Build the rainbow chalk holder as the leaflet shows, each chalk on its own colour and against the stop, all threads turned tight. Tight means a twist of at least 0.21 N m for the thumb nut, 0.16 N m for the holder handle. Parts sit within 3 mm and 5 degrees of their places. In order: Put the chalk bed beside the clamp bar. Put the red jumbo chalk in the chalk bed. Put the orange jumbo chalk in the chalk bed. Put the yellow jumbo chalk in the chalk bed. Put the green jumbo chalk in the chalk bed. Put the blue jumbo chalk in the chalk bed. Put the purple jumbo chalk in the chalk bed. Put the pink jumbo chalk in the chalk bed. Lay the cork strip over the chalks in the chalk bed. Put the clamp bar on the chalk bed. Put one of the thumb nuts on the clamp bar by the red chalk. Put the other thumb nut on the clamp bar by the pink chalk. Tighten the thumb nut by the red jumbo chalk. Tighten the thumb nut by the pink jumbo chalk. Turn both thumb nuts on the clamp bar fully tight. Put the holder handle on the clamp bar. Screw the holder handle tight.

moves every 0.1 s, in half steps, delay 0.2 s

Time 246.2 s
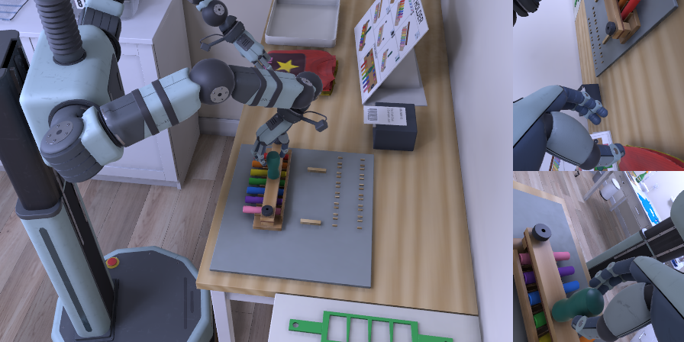C546 R498753507499600500407500463038t513514604i520565606m505565605r492534555e468676481 L494745592543585530443500582036t513485604i520436605m505436605r492466556e418649613

R498498500500506498500t500501500i499498500m501499500
R500498500498510498500t500505500i499494500m501495500
R500500498500514500500t500508500i500491500m500492500
R500500498500520500500t500510500i500494500m500495500
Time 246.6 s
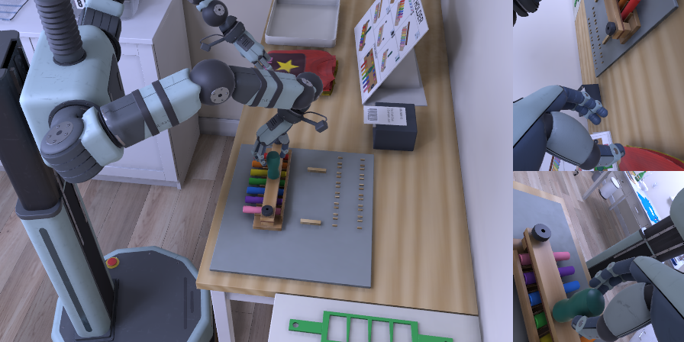C546 R498753507500600500406500466037t513514604i520564606m505564605r492534555e468676481 L494745592543585530443500582036t513485604i520436605m505436605r492466556e418649613

R498500498500550500500t500498500i500499500
R498502498500582500500t501505499i499495499m500496499
R498500496502598500500t502513497i499491498m500493498r500500498
R496498496502600498500t503519495i499489497m499491497
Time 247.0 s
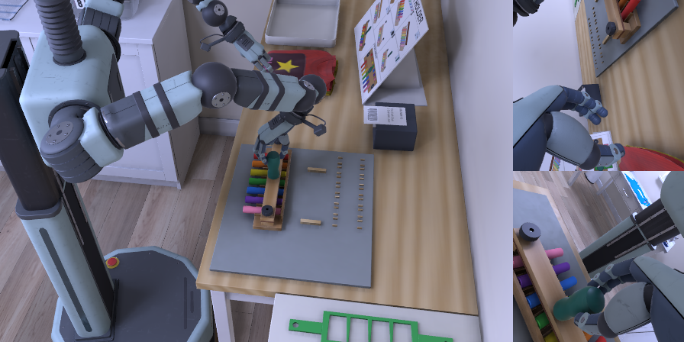C546 R498754508500600499400500494030t512517605i520560606m505560606r492534555e471674473 L494745592544585530443500582036t513485604i520436605m505436605r492466556e418649613

R496498498500600500500r500500497
R496498500500600500500t504519495i498489497m500490496e495464416
R496498498502600498500m500491497r500500498
R496498498500600498500r500500498
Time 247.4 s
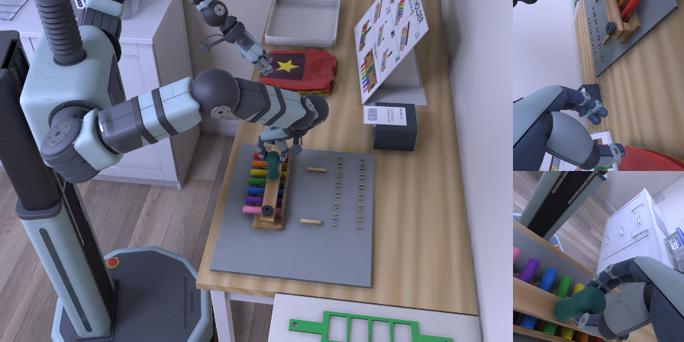C546 R498754507499600499423500564027t512518604i521558605m505558605r492534553e471665456 L494745592543585530443500582036t513485604i520436605m505436605r492466556e418649613

R498498498500600500500
R498498498502600500500r500500498
R498500498502600498500
R496500498500600498500t503520495r500501498
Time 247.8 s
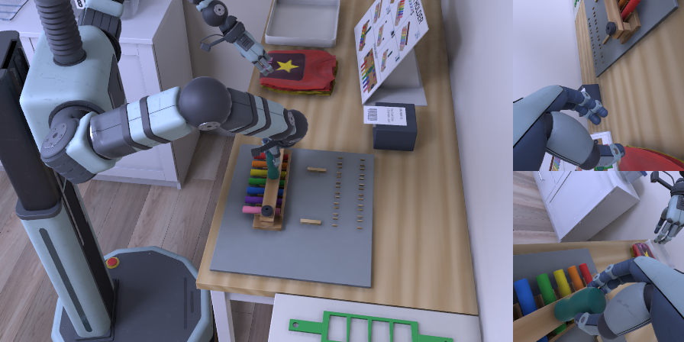C546 R498754507499600500488500599027t512518604i520558605m505558605r492534550e467658442 L494745592543585530443500582036t513485604i520436605m505436605r492466556e418649613

R496498498500600500500
R498500498500600500500
R500498498500596498500
R500498498500594498500t504519495r500501499
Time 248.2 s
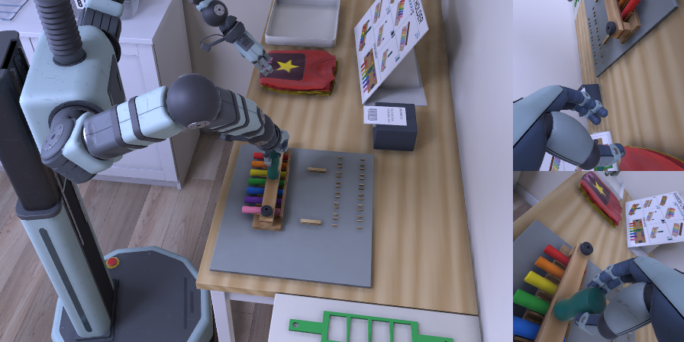C546 R498754507499600500560500580027t512519604i520558605m505558605r492535548e464653444 L494745592543585530443500582036t513485604i520436605m505436605r492466556e418649613

R500498498500594498500
R500498498500596498500e486502609
R500498498500598498500
R500496498500600498500t502518495i499490497m500492497r500501499
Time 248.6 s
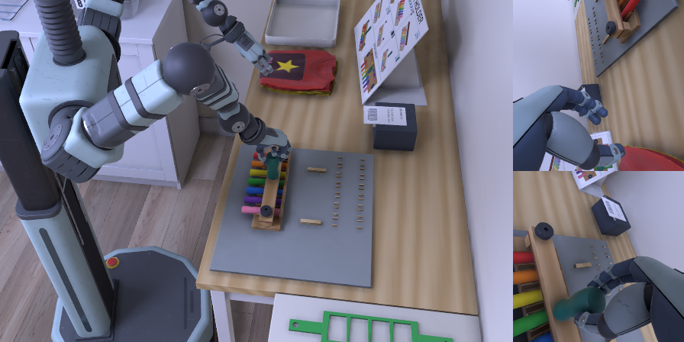C546 R498754507500600500597500523027t513519604i520558605m505558605r492536547e461650466 L494745592543585530443500582036t513485604i520436605m505436605r492466556e418649613

R498496498502574498500t501508499i499496499m500496499
R498496498502536500500t500499500i499500500m499500500r500499500
R498496496500506500500i500501500m500501500r500499501
R496496496498488500500
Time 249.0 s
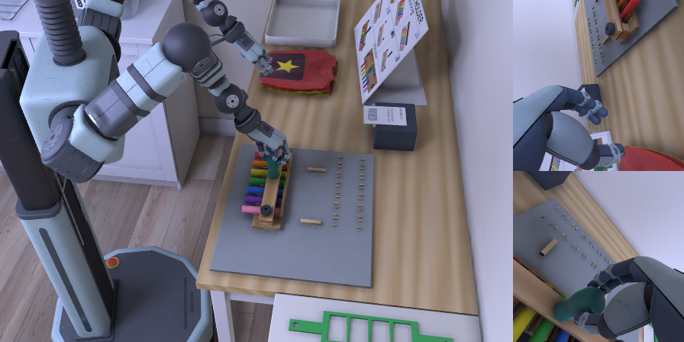C546 R498754507501600501593499464028t513518605i520559606m505558606r492536547e459653479 L494745592543585530443500582036t513485604i520436605m505436605r492466556e418649613

R496498496498458500500t500499500i500501500m500501500
R498500498500422502500t500498500i500501500m500502500
R498500498500406502500t500495500i500505500m500506500r500500501
R498500498500404502500t500497500m501505499r500499504
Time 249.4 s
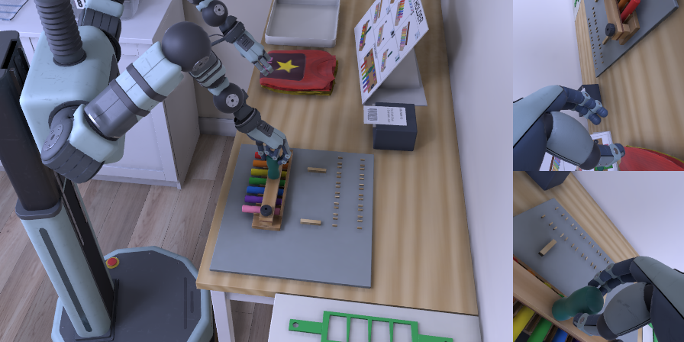C546 R498753507501600500599499485032t513516605i520561606m505560606r492535548e460650472 L494745592544585530443500582036t513485604i520436605m505436605r492466556e418649613

R498500498500406500500t500499500r500499505
R498500498500408500500i500500499m500501500r500499505
R496500500500406502500r500499504e517530409
R498500500500400502500m500499500
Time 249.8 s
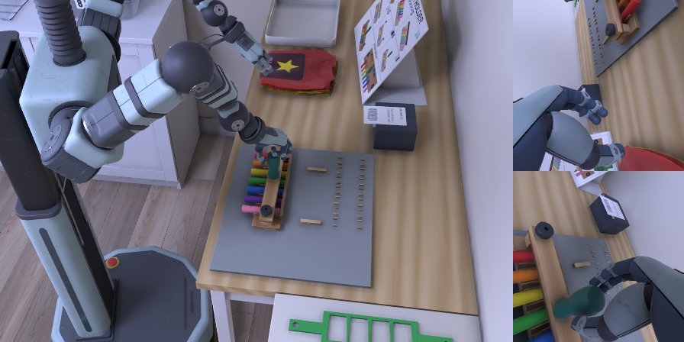C546 R498753507500600500585500552039t513513605i520566606m505565605r492534552e463651450 L494745592543585530443500582036t513485604i520436605m505436605r492466556e418649613

R498500498502398500500
R498500498502396500500
R498498498500398500500
R498498500500398500500
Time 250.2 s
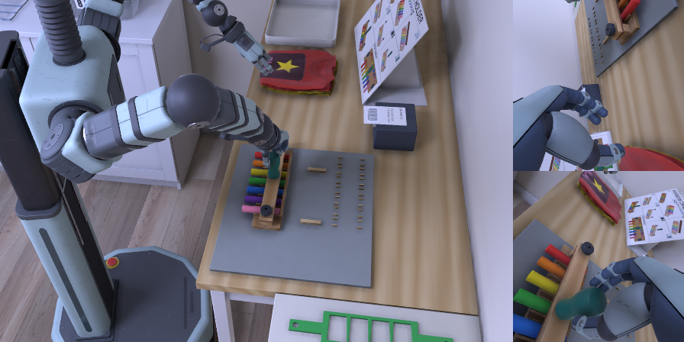C546 R498754507499600500528500596038t513514605i520565605m505565605r492533555e466657441 L494745592543585530443500582036t513485604i520436605m505436605r492466556e418649613

R496500500500398500500
R496500498500398502500
R496498496500398502500
R496498496500398500500
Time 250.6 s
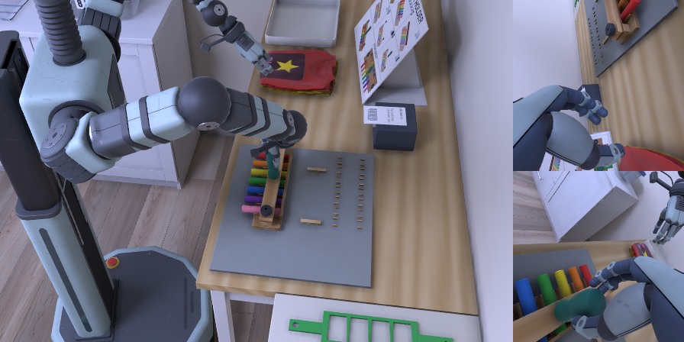C546 R498754507500600500453500588038t513514605i520565605m505565605r492533555e470663452 L494745592543585530443500582036t513485604i520436605m505436605r492466556e418649613

R496498498498398500500
R496498498498400500500
R498498496500400500500
R498498496500400500500
